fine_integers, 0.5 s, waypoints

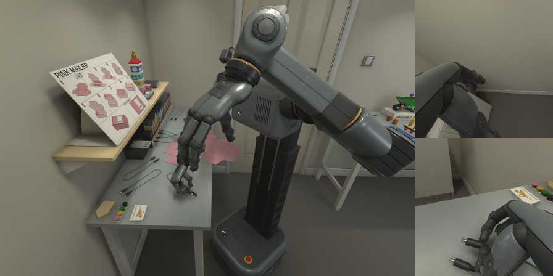R 423 -105 26, -12 45 -88, 99 12 -7, 0, tips 17 32 108, 24 53 109, 6 44 68, -13 41 60. L 557 240 523, 0 0 -100, -100 0 0, 96, tips 17 13 122, 29 -106 123, 6 -107 125, -18 -107 121. Base. Camera 769 509 743, -53 -68 -51, -79 61 0
42280,-10466,2634,-18135,-20135,-3663,0,1685,3229,10764,2449,5322,10906,560,4383,6763,-1333,4121,6017,55722,24040,52283,-22210,22212,11,9600,1685,1264,12196,2906,-10598,12349,560,-10690,12459,-1799,-10703,12099,0,0,0

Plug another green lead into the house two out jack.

38035,-16421,4176,-21313,-17502,-4401,4,1825,4102,10451,2345,4543,10470,560,4485,6338,-1337,4256,5711,55742,23934,52322,-22203,22210,8,9600,1685,1263,12196,2906,-10598,12349,560,-10690,12459,-1799,-10703,12099,1,0,-3
